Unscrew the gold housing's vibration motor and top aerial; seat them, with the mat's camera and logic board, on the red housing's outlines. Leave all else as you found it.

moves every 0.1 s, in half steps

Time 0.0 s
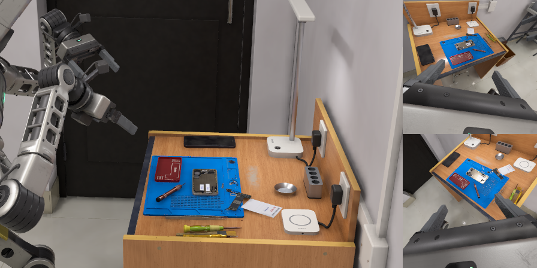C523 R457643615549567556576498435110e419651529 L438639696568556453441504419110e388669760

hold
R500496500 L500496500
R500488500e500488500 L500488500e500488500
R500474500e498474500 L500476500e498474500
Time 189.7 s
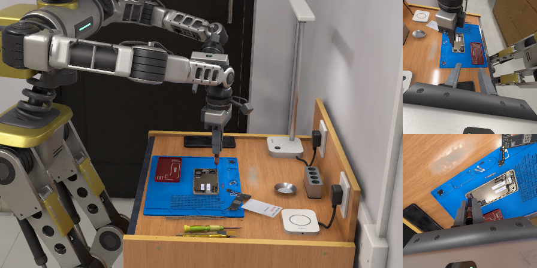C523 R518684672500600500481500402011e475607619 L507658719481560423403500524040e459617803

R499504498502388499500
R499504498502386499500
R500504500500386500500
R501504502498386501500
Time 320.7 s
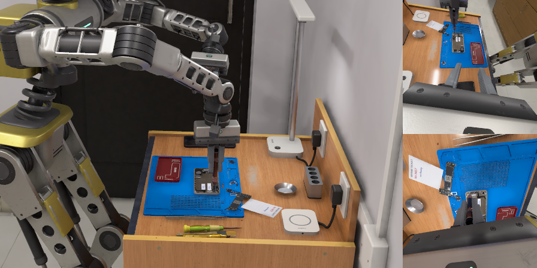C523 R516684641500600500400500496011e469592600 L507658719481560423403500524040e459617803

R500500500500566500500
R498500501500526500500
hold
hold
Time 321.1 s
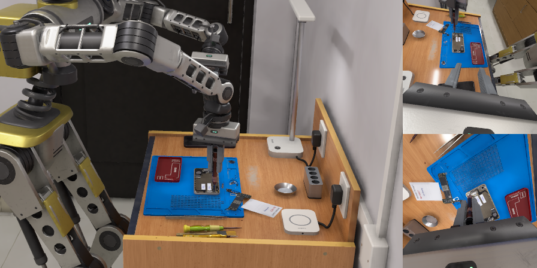C523 R516684641500600500404500526011e469590601 L507658719481560423403500524040e459617803

hold
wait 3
R500502500
R500504500
R502504499
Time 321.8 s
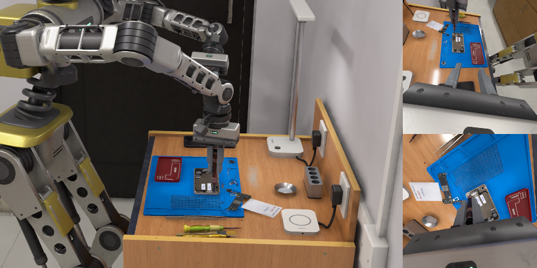C523 R516684641500600500403500526011e469591601 L507658719481560423403500524040e459617803

R502504499
R500504500
hold
hold
R498504501500454500500
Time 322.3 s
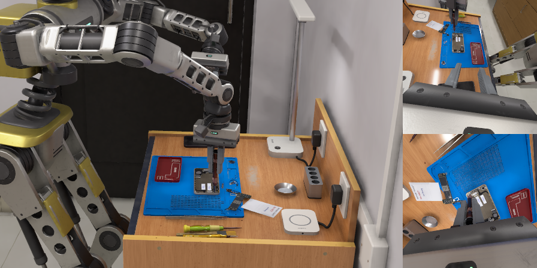C523 R516685641500600500403500526011e470591601 L507658719481560423403500524040e459617803

R500504500500408500500
R500504500500388500500
R500504500500388500500
R500504500500386500500
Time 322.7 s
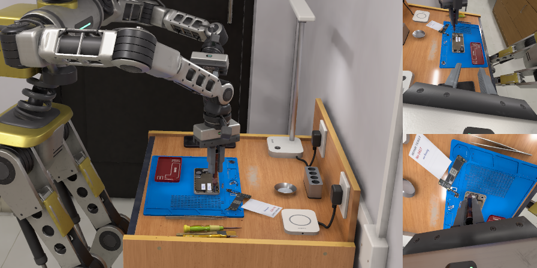C523 R516685641500600500416500446011e469594600 L507658719481560423403500524040e459617803

R500504500500386500500
R500504500500386500500
R500504500500388500500
R500504500500388500500
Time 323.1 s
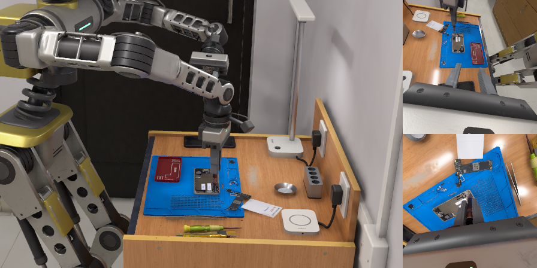C523 R516685641500600500473500404011e469596598 L507658719481560423403500524040e459617803

R498504501500386500500e499508496
R500504500500386500500
R500504500500386500500
R498504501500386500500
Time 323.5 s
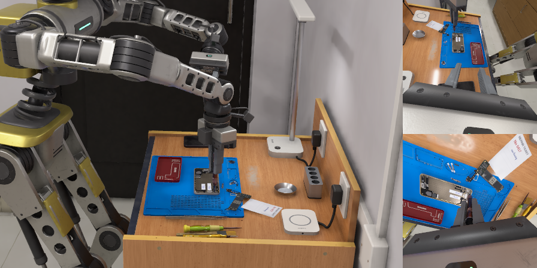C523 R516685641500600500562500421011e468598597 L507658719481560423403500524040e459617803

R498504501500386500500
R500504500501388502500
R500504500501386502500e501504502
R500504500500386500500
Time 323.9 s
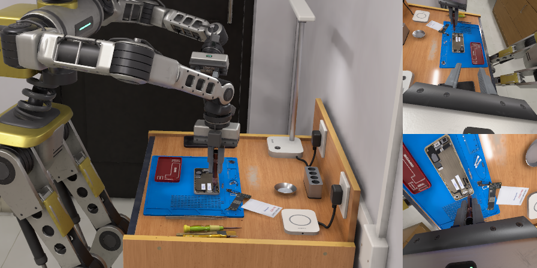C523 R516685641500600500600500492011e468599597 L507658719481560423403500524040e459617803

R500504500500386500500
R500504500500386500500
R500504500500386500500
R500504500500388500500
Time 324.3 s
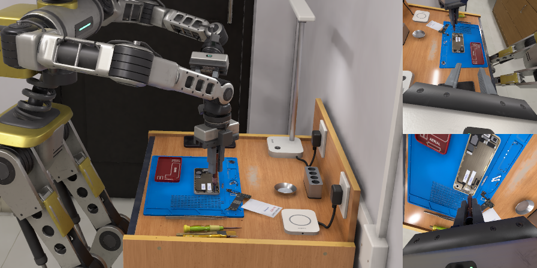C523 R516685641500600500573500568011e468601596 L507658719481560423403500524040e459617803

R500504500500388500500
R500504500500386500500
R500504500500394500500
R500504500501432502500
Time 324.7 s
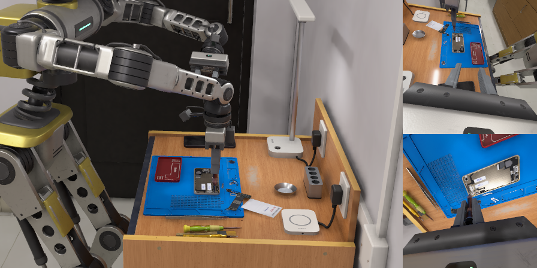C523 R516685641500600500506500600011e467602595 L507658719481560423403500524040e459617803

hold
R500504500500494500500
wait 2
R500502500
R500498500
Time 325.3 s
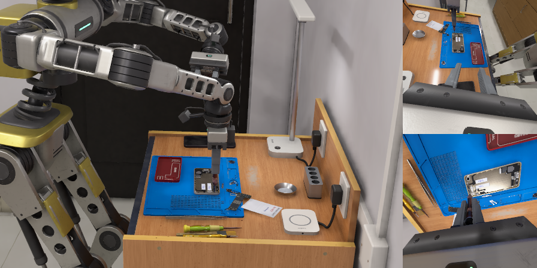C523 R516685641500600500500500600011e467603595 L507658719481560423403500524040e459617803

R500496500
R500494500500508500500e500490500
R500496500500546500500e500486500
R500498500500588500500
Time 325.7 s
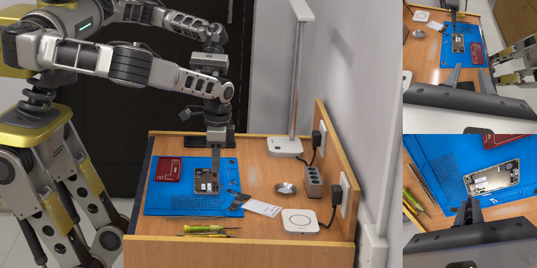C523 R516684641500600500514500599011e468601595 L507658719481560423403500524040e459617803

R500500500500608500500
R500500500500612500500
R500500500500612500500
R500500500500612500500
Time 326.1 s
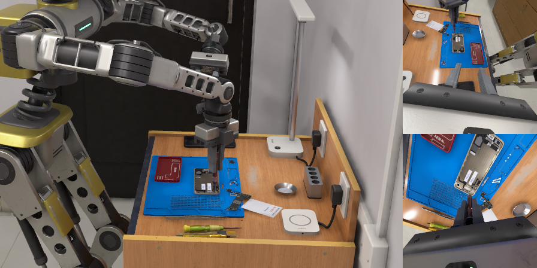C523 R516684641500600500581500558011e468600596 L507658719481560423403500524040e459617803

R500500500500612500500e501490504
R500500500500612500500
R500500500500612500500
R500500500500612500500
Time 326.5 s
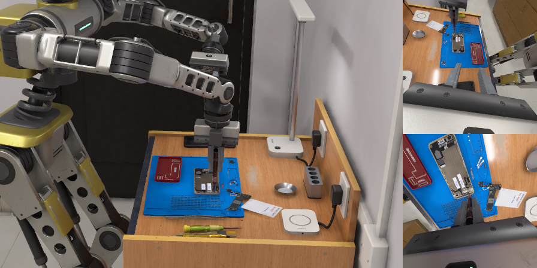C523 R516684641500600500599500490011e468599596 L507658719481560423403500524040e459617803

R500500500499612498500
R498500501499612498500
R500500500500612500500e502484508
R502500499501612502500
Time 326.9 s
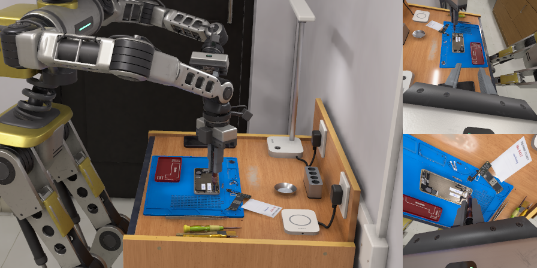C523 R516684641500600500551500414011e468597597 L507658719481560423403500524040e459617803

R500498500500612500500
R498500501500612500500
R500500500500612500500
R500500500500612500500
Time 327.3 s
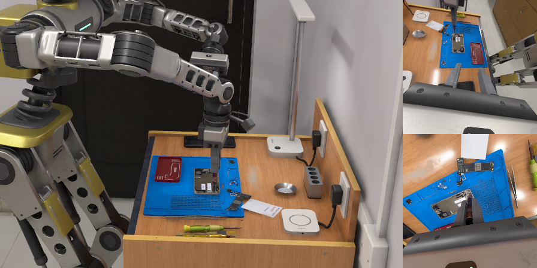C523 R516684641500600500471500404011e469595598 L507658719481560423403500524040e459617803

R500500500500612500500
R500500500500612500500
R500500500500612500500
R500500500500612500500e504482513
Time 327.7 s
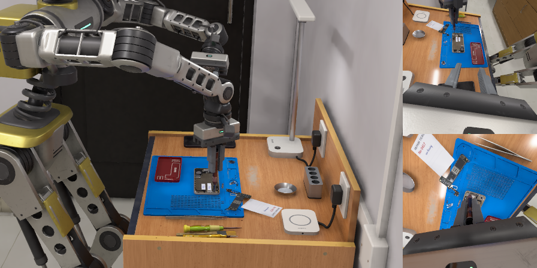C523 R516684641500600500410500457011e469593599 L507658719481560423403500524040e459617803

R500498500500612500500
R500498500500604500500
R500500500500566500500
R500500500500526500500
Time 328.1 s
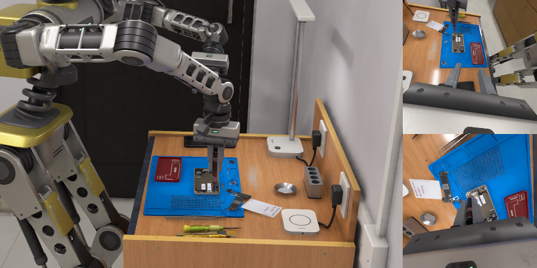C523 R516684641500600500403500524011e470590602 L507658719481560423403500524040e459617803

hold
hold
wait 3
R501502502
R501504502
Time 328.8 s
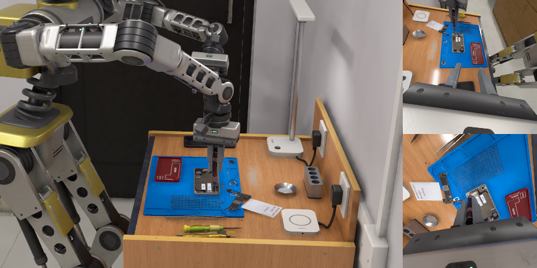C523 R516684641500600500404500526011e470590602 L507658719481560423403500524040e459617803

hold
R500504500
R500504500
R500504500
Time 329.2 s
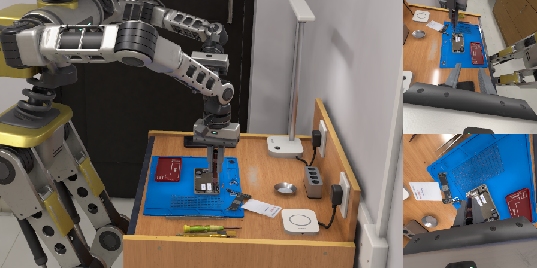C523 R516685641500600500403500526011e470591602 L507658719481560423403500524040e459617803

hold
hold
R500504500500454500500
R500504500500408500500
R500504500500390500500
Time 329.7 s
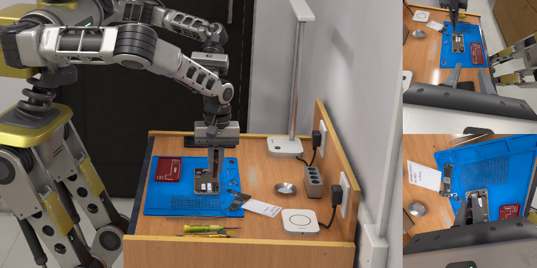C523 R516685641500600500400500494011e470592601 L507658719481560423403500524040e459617803

R500504500500388500500
R499504498500386500500
R500504500501386502500
R500504500501386502500
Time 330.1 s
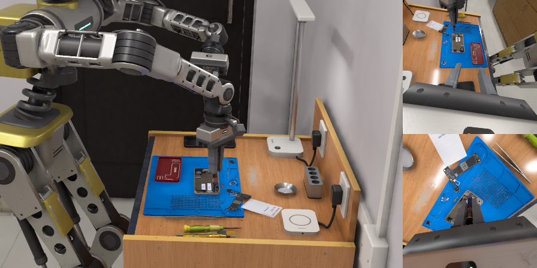C523 R517685641500600500445500416011e469595599 L507658719481560423403500524040e459617803

R500504500500386500500
R499504498502386499500
R500504500500388500500e496506493
R500504500500388500500
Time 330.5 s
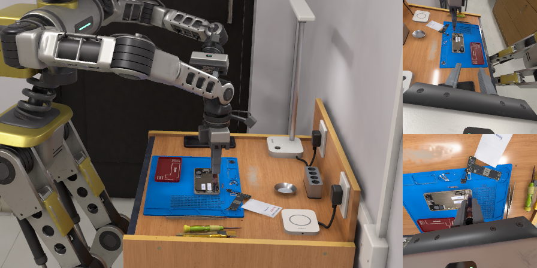C523 R517685641500600500524500403011e469597598 L507658719481560423403500524040e459617803

R499504498500386500500
R497504499500386500500
R499504498500386500500
R499504498500386500500
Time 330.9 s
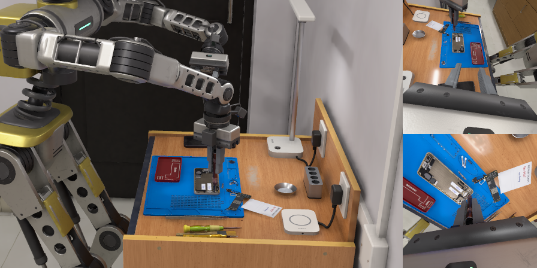C523 R516685641500600500588500453011e468599597 L507658719481560422403500524040e459617803

R500504500501388502500e501506502
R498504501498388501500
R500504500498386501500
R497504499500386500500
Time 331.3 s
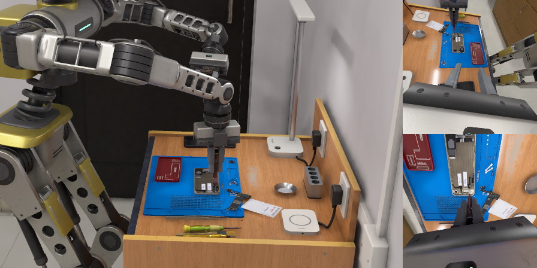C523 R517685641500600499597500523011e468600597 L507658719481560423403500524040e459617803

R500504500501386502500
R499504498501386502500
R499504498500386500500e499504498
R499504498500388500500
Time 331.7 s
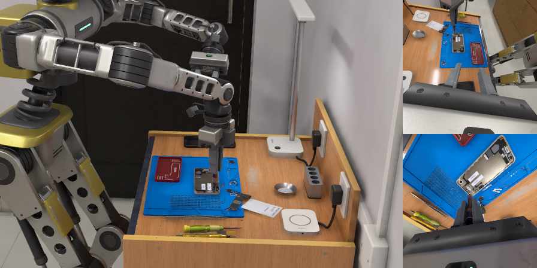C523 R516685641500600500539500592011e468601596 L507658719481560423403500524040e459617803

R500504500498394501500
R500504500498432501500
R499504498500474500500
hold
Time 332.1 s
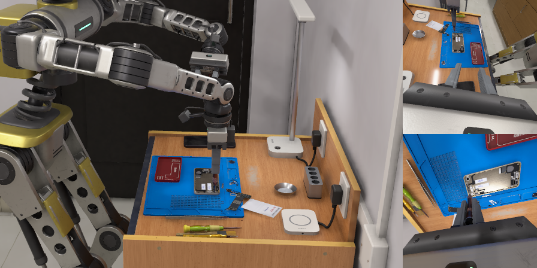C523 R517685641500600500500500600011e468602596 L507658719481560423403500524040e459617803

hold
R500500500
R500496500
R500494500
R500492500500508500500
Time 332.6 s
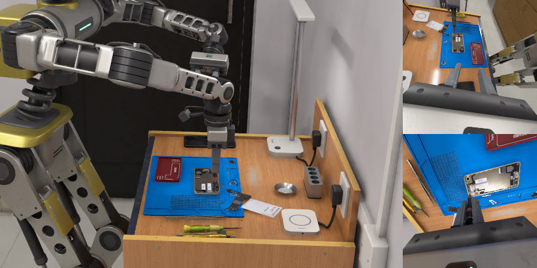C523 R516684641500600500501500600011e468602595 L507658719481560423403500524040e459617803

R500494500500546500500
R500496500500588500500
R500500500500608500500e503490501
R500500500500610500500
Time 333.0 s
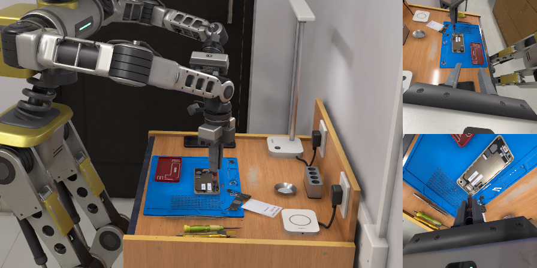C523 R516683641500600500551500586011e468601596 L507658719481560423403500524040e459617803

R500500500500610500500
R500500500500612500500
R500500500500612500500
R500500500500612500500e501488504 Le502500499
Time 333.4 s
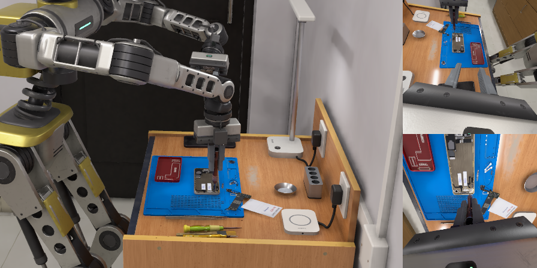C523 R516683641500600500599500511011e468600596 L507658719481560423403500524040e459617803

R500500500500612500500
R500500500500612500500
R500500500500612500500
R500500500499612498500
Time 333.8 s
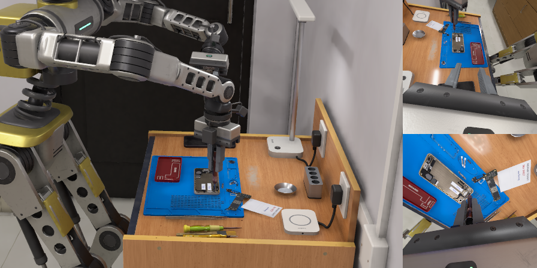C523 R517683641500600500575500434011e468598597 L507658719481560423403500524040e459617803

R498500501499612498500
R500500500500612500500e502486508
R500500500500612500500
R500498500500612500500
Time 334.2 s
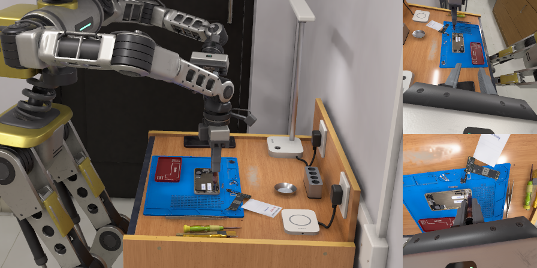C523 R516683641500600500502500400011e469595598 L507658719481560423403500524040e459617803

R498500501500612500500
R500500500500612500500
R500500500500612500500
R500500500500612500500e503488510
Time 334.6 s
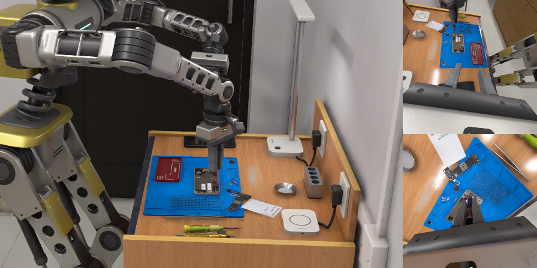C523 R516683641500600500428500431011e469594599 L507658719481560423403500524040e459617803

R500500500500612500500
R502498499500614500500
R500500500500614500500e500500500
R500500500500604500500
